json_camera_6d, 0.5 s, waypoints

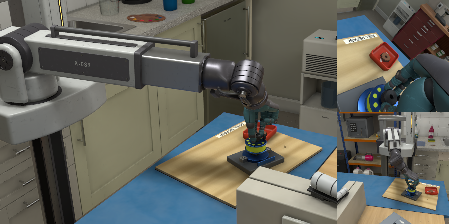R 230 61 1431, 5 91 41, 45 -38 80, 18, tips 15 31 121, 24 63 123, 6 64 122, -8 29 72, -16 30 62. Camera 751, -6 -91 -41
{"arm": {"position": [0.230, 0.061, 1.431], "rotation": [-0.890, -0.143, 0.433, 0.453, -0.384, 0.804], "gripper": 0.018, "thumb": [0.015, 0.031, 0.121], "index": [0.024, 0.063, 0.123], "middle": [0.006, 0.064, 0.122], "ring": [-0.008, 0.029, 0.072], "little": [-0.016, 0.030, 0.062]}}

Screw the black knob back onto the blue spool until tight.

{"arm": {"position": [0.229, 0.060, 1.432], "rotation": [0.010, -0.404, 0.915, 0.999, -0.042, -0.029], "gripper": 0.002, "thumb": [0.017, 0.047, 0.115], "index": [0.022, 0.054, 0.121], "middle": [0.006, 0.058, 0.120], "ring": [-0.008, 0.028, 0.065], "little": [-0.016, 0.031, 0.059]}}
